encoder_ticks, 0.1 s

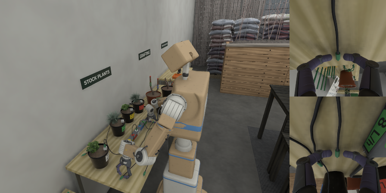R joints 24 20 -29 63 -39 -80 61, 391 -369 9, 4 -38 -92, 100 -3 5, 26, tips 0 -22 130, 0 21 131. L joints 21 23 -38 76 -56 -80 74, 356 324 9, 13 35 -93, -97 22 -5, 26, tips 0 21 130, 0 -21 130. Torso joints 656. Base. Camera -151 977 983, 38 -83 -42, -92 -39 -5
2322,2276,1714,2767,1601,1137,2741,26,0,-22,130,0,21,131,2284,2308,1615,2910,1415,1143,2891,26,0,21,130,0,-21,130,656,0,0,2048

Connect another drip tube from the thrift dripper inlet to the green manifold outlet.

2328,2278,1695,2747,1618,1158,2737,26,0,-22,130,0,21,131,2292,2317,1586,2897,1444,1168,2884,26,0,22,130,0,-21,130,656,0,0,2048
